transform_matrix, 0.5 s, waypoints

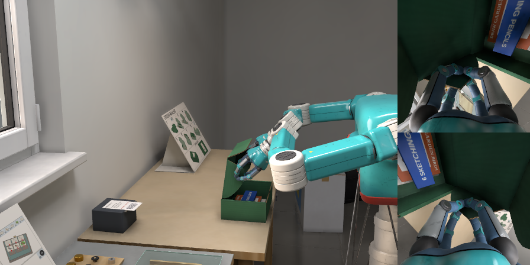R 520 -87 910, 72 -3 -69, 45 -74 50, 0, tips 0 -5 122, 6 0 123, 0 8 122, -9 0 122. L 521 123 908, 71 6 -70, -44 -74 -50, 0, tips 0 8 122, 9 0 121, 0 -6 122, -6 0 123. Base. Camera 238 1715 1410, 25 -94 -21, -97 -25 -1
right matrix: 0.525 0.454 0.720 0.520 0.673 -0.739 -0.025 -0.087 0.520 0.498 -0.693 0.910; gripper: 0.000; thumb: 0.000 -0.005 0.122; index: 0.006 0.000 0.123; middle: 0.000 0.008 0.122; ring: -0.009 0.000 0.122
left matrix: 0.550 -0.442 0.708 0.521 -0.668 -0.742 0.055 0.123 0.501 -0.504 -0.704 0.908; gripper: 0.000; thumb: 0.000 0.008 0.122; index: 0.009 0.000 0.121; middle: 0.000 -0.006 0.122; ring: -0.006 0.000 0.123
base: 0.000 0.000 0.000

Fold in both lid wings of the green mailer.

right matrix: 0.270 0.219 0.938 0.491 0.672 -0.741 -0.021 -0.087 0.690 0.635 -0.347 0.874; thumb: 0.000 0.023 0.098; index: -0.032 0.000 0.081; middle: 0.001 -0.030 0.084; ring: 0.026 0.000 0.088
left matrix: 0.291 -0.203 0.935 0.491 -0.682 -0.729 0.054 0.121 0.671 -0.654 -0.350 0.873; thumb: 0.000 -0.019 0.100; index: -0.025 -0.001 0.089; middle: -0.001 0.031 0.081; ring: 0.032 -0.001 0.081
